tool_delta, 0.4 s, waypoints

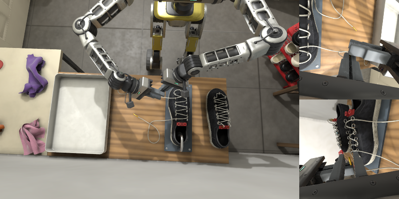R 40 847 173, 86 47 -21, -52 81 -27, 20. L 49 852 200, -51 82 -27, -86 -48 18, 3. Base. Camera 1866, -1 98 18, 100 1 0

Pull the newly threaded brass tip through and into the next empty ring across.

R524511406479500499500 L500491504512508462497 B500500500
